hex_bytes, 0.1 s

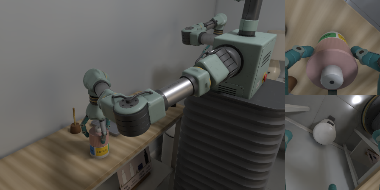R 503 428 1578, 0 100 0, -59 0 -81, 142, tips 0 -82 147, 71 41 147, -71 41 147. L -153 563 814, 0 100 0, 48 0 -88, 73, tips 0 43 147, 38 -22 147, -39 -23 146. Base. Camera 657, 2 42 91, 100 -4 0

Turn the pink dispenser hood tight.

8008008008008008000008008008008008008008008008007FE8008248008008009C0800800800800800800800800800800800800
